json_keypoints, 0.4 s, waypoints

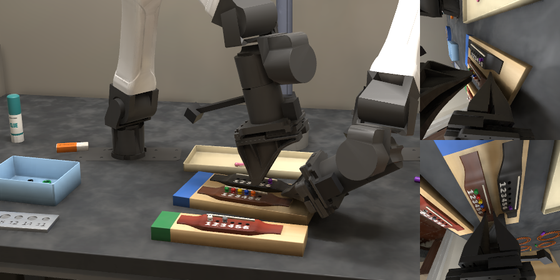R 299 -66 53, 9 25 -96, -93 36 0, 13. L 293 -15 26, -29 -78 -55, 19 52 -83, 0. Camera 1317 -111 477, -94 -2 -34, -2 100 -1
{"right": {"points": [288.2, -95.2, 169.1, 314.7, -71.6, 53.3, 283.8, -59.7, 53.4]}, "left": {"points": [327.5, 79.3, 91.9, 294.6, -9.5, 17.5, 290.8, -19.9, 34.2]}}

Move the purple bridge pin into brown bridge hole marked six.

{"right": {"points": [249.6, -75.1, 164.2, 276.7, -49.9, 48.9, 245.5, -38.6, 48.8]}, "left": {"points": [327.5, 79.5, 92.2, 294.6, -9.3, 17.7, 290.9, -19.6, 34.4]}}
